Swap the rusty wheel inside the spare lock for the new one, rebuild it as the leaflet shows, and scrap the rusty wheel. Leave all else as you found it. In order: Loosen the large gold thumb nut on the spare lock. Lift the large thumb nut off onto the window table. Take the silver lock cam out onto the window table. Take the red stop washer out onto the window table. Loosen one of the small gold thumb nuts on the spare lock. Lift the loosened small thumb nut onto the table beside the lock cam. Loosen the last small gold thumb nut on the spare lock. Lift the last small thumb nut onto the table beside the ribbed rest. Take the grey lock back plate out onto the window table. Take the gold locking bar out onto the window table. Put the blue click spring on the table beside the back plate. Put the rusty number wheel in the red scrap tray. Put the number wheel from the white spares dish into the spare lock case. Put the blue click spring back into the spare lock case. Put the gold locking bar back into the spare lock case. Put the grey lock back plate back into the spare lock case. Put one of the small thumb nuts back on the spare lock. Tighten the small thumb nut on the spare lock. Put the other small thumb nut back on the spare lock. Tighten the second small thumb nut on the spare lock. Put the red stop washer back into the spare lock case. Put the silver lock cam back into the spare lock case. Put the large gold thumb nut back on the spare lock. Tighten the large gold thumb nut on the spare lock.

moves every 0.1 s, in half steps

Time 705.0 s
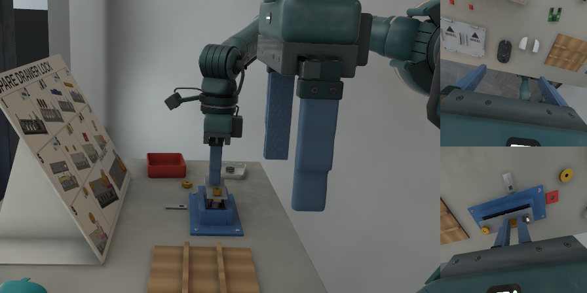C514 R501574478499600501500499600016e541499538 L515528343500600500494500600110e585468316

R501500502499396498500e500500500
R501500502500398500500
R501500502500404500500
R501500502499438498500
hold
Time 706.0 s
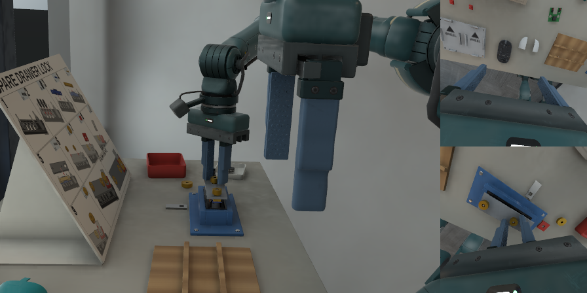C514 R501574478500600500423500564025e541500539 L515528343500600500494500600110e585468316

hold
R500500500500526500500
R500500500502570499500
R500500500502598499500e498490494
R500500500500608500500
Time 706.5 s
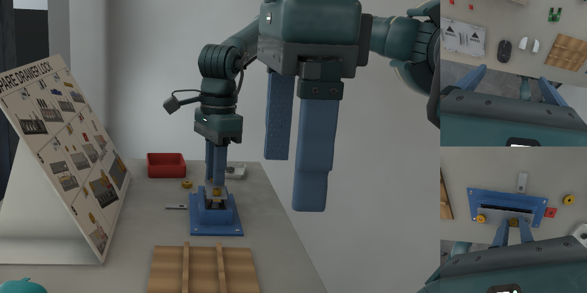C514 R501574478500600501468499595022e540499538 L515528343500600500494500600110e585468316

R500500500500608500500
R500500500500610500500
R500500500500610500500
R500500500500608500500e500494500
R500500500500608500500
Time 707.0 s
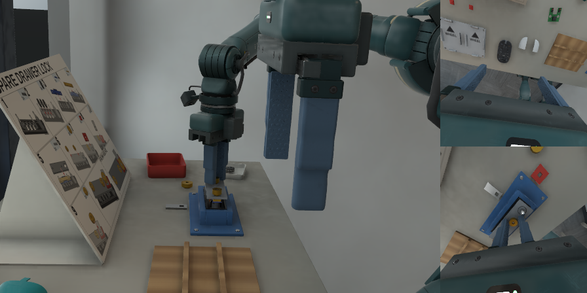C514 R501574478500600500565500576022e541498538 L515528343500600500494500600110e585468316

R500500500502608499500
R500502500502608499500e499492496
R500500500500608500500
R500498500501610502500
R500498500500610500500
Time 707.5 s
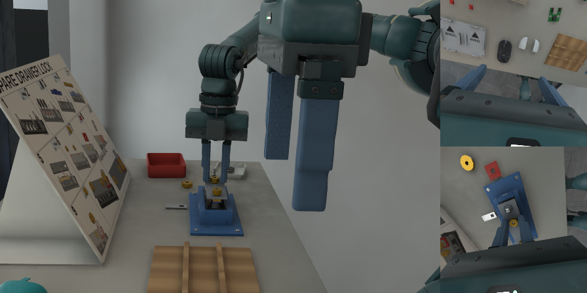C514 R501574478500600500600500494022e541497538 L515528343500600500494500600110e585468316

R500500500500608500500e499490496
R500502500500608500500
R500500500500608500500
R500500500500608500500
R500500500502608499500e498490494
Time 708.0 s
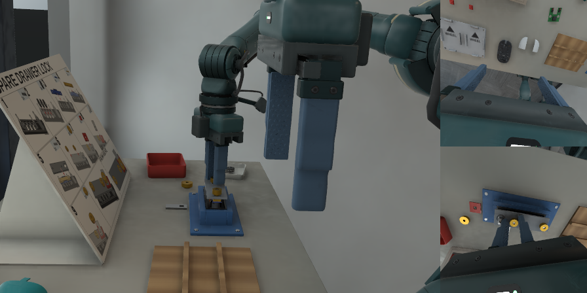C514 R501574478500600500546500411022e541495537 L515528343500600500494500600110e585468316

R499500498502608499500
R499500498501608502500
R501500502500610500500
R501500502500610500500e500490497
R500500500502610499500
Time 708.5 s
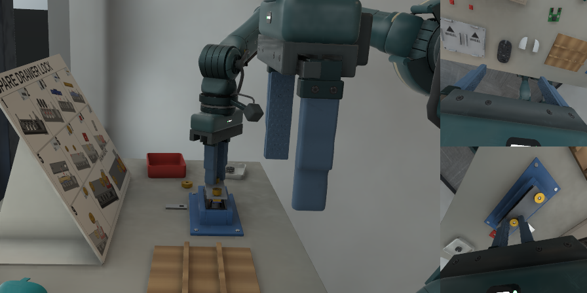C514 R501574478500600500439500420022e540493536 L515528343500600500494500600110e585468316

R499500498502608499500
R500500500500608500500
R500500500500608500500e501486494
R500500500500610500500
R499498498500584500500
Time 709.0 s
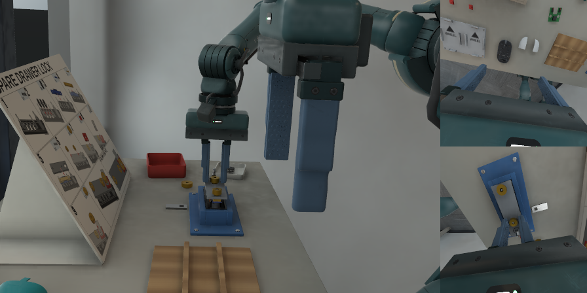C514 R501574478500600500400500509022e540490535 L515528343500600500494500600110e585468316

R501500502502540499500
hold
R500500500
R500500500500500500500
hold
R500500500
R500500500500500500478
hold
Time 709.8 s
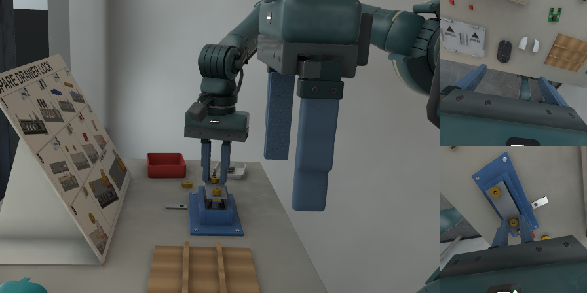C514 R501574478500600500402500518022e540490535 L515528343500600500494500600110e585468316

hold
hold
hold
hold
R500500500500476500500
R500500500500432500500
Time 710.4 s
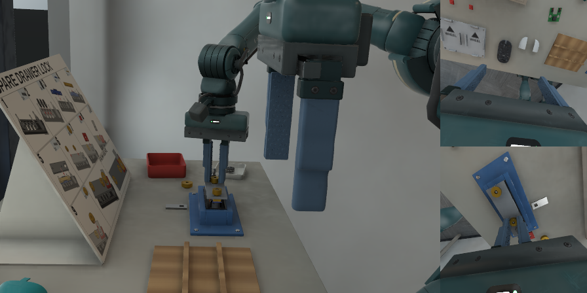C514 R501574478500600500401500511015e540490535 L515528343500600500494500600110e585468316

R500500500498402501500
R500500500498392501500
R500500500500392500500e500506503
R500500500500392500500
R500500500500392500500
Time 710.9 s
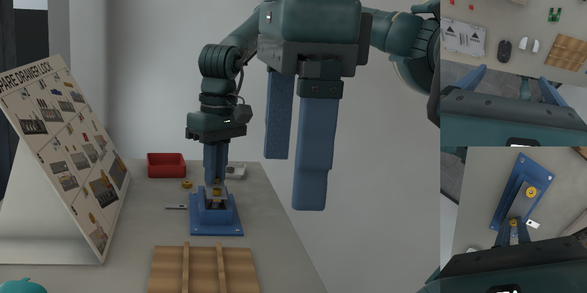C514 R501574478500600500435500424015e540493536 L515528343500600500494500600110e585468316

R500500500500392500500e500504500
R500500500500392500500
R500500500500390500500
R500500500500392500500
R501500502500392500500e501506504
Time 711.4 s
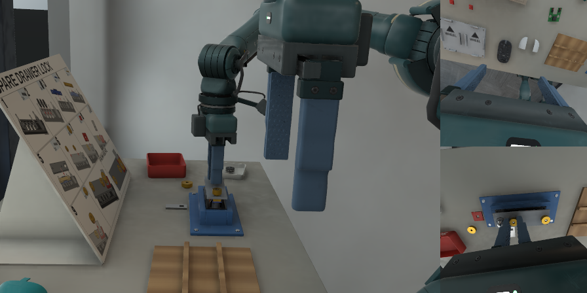C514 R501574478500600501532501405015e540495537 L515528343500600500494500600110e585468316

R501500502499392498500
R501500502499392498500e500500500
R501500502500392500500
R501500502500390500500
R500500500500390500500
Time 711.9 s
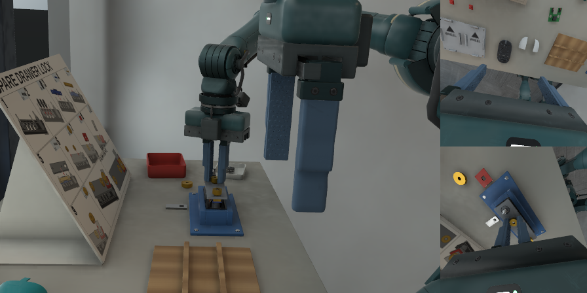C514 R501574478500600500598500478015e540496537 L515528343500600500494500600110e585468316

R500500500500392500500
R500500500499392498500e500500500
R500500503499392498500
R498500501500392500500
R498500501498390501500
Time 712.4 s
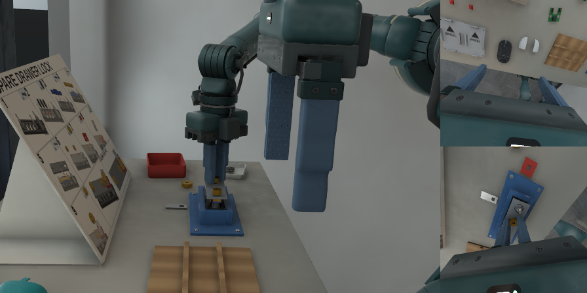C514 R501574478500600501570499571015e540498538 L515528343500600500494500600110e585468316

R500500500498390501500e500502500
R501500502500392500500
R500500500500392500500
R500500500500392500500
R500500500500392500500e500498500
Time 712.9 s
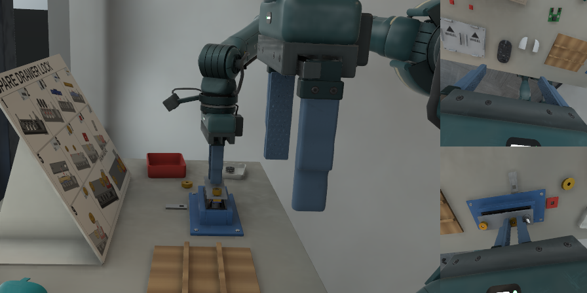C514 R501574478500600501475499597015e541499538 L515528343500600500494500600110e585468316

R500500500500392500500
R500500500499416498500
R500500500499460498500
hold
hold
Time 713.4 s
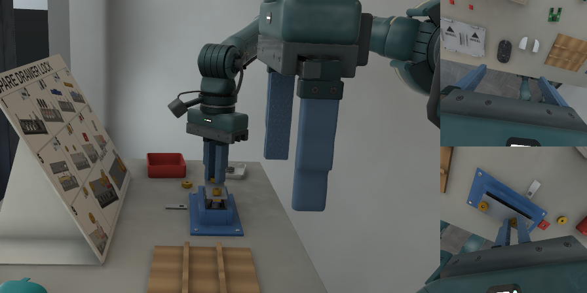C514 R501574478500600501425500567015e540499538 L515528343500600500494500600110e585468316

R500500500498500501500
hold
R500500500500500500510
R500500500500500500507
hold
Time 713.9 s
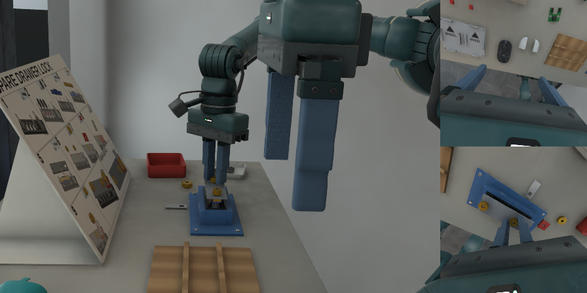C514 R501574478500600500425500566022e541499538 L515528343500600500494500600110e585468316

hold
R500500500500524500500
R500500500500568500500
R500500500502598499500e500496500
R500500500502608499500
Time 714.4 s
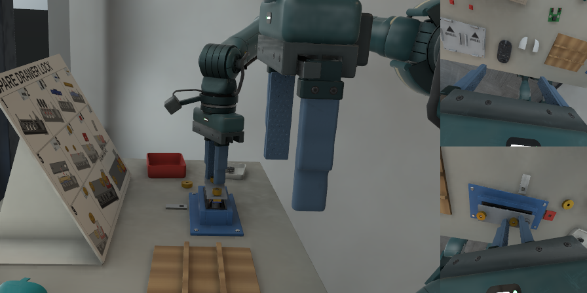C514 R501574478500600500460500592022e541499538 L515528343500600500494500600110e585468316

R500500500500610500500e499490496
R500500500500608500500
R500498500500608500500
R500500500500608500500
R500502500500610500500
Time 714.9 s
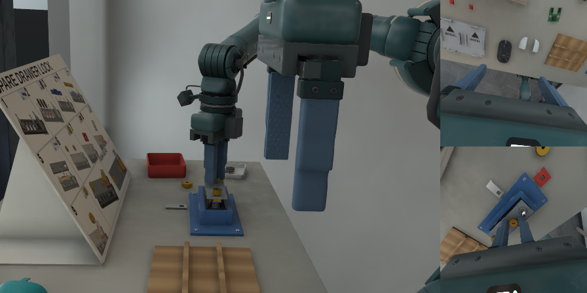C514 R501574478500600500550500587022e541498538 L515528343500600500494500600110e585468316

R500500500500610500500e499490496
R500500500500608500500
R500498500500608500500
R500500500502608499500
R500500500502610499500
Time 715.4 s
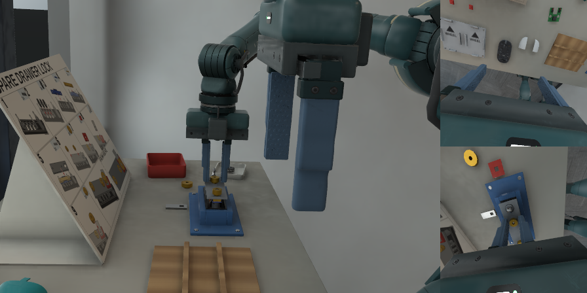C514 R501574478500600500600500492022e541497537 L515528343500600500494500600110e585468316

R500500500500608500500e499490496
R500500500500608500500
R500500500501608502500
R500500500501610502500
R500500500500610500500
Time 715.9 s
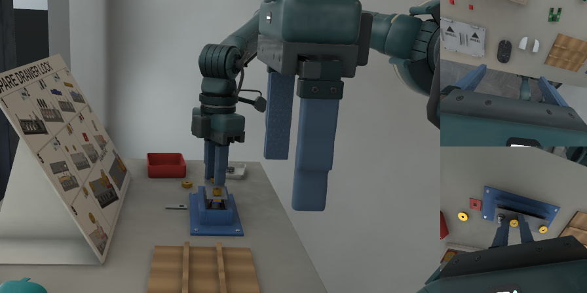C514 R501574478500600500544501410022e541495537 L515528343500600500494500600110e585468316

R500500500500608500500e499490496
R500500500502608499500
R500500500502608499500
R500500500500610500500
R500500500500610500500e500490497
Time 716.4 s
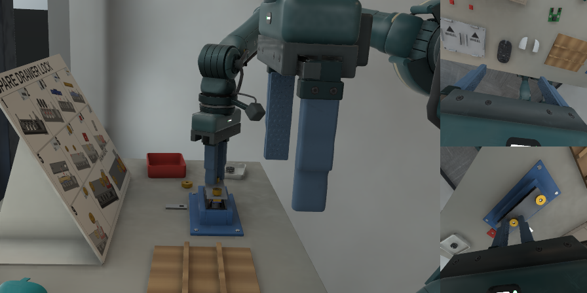C514 R501574478500600500446500416022e540493536 L515528343500600500494500600110e585468316

R500500500500608500500
R500500500500608500500
R500500500502608499500
R500500500502608499500e499486493
R500500500500584500500
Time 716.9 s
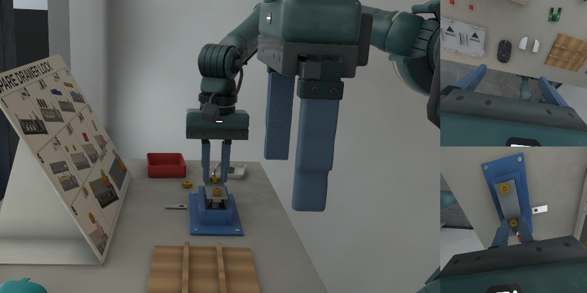C514 R501574478500600500400500503022e540491535 L515528343500600500494500600110e585468316

R502498499500540500500
R500500500
hold
R500500500500500500500
hold
hold
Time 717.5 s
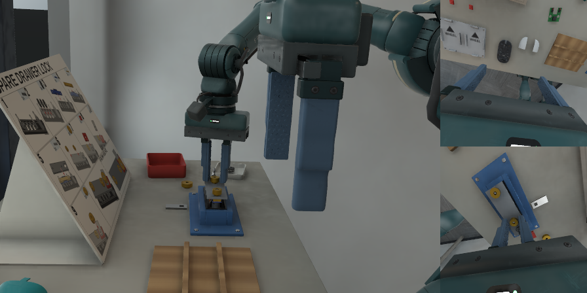C514 R501574478500600500402500520022e540490535 L515528343500600500494500600110e585468316

R500500500500500500478
hold
hold
hold
R500500500500474500500
